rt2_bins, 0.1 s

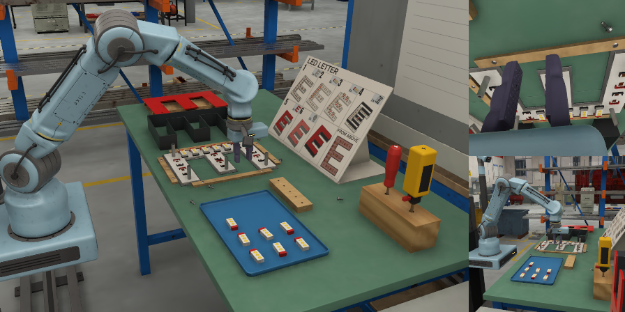R 578 -108 89, 0 0 -100, -100 -4 0, 25. Base. Camera 124 -1144 622, 35 83 -42, 92 -39 1

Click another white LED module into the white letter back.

0 124 109 127 128 128 128 168 128 128 128
